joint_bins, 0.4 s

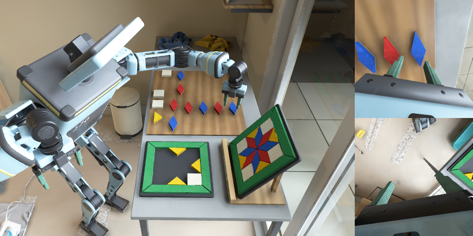R joints 149 72 -77 129 -58 112 -103, 332 -317 251, 0 0 -100, 20 98 0, 110. L joints 112 58 -73 67 82 -96 -75, 580 509 55, 0 -1 -100, 99 13 0, 54. Torso joints 330. Base. Camera 927 -615 988, -38 64 -67, 86 51 0

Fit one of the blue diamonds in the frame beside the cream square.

128 128 128 128 128 128 128 255 127 125 129 112 126 130 114 125 128 128 128 128
